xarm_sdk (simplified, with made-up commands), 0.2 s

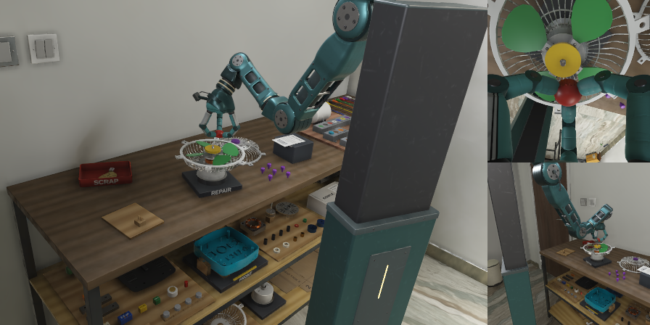R 472 183 1001, 0 0 -100, 19 -98 0, 24, tips 0 -21 135, 17 10 135, -17 10 135. Base. Camera -718 627 1530, 82 -37 -44, -38 -92 7
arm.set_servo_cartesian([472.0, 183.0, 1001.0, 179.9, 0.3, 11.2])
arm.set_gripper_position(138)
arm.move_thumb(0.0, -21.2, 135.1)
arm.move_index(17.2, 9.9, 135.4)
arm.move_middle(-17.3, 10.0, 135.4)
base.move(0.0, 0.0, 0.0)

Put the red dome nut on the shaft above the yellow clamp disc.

arm.set_servo_cartesian([478.0, 198.5, 1002.4, 180.3, 0.2, 18.1])
arm.set_gripper_position(55)
arm.move_thumb(0.0, -15.0, 131.8)
arm.move_index(7.8, 4.3, 129.2)
arm.move_middle(-8.3, 5.0, 130.3)
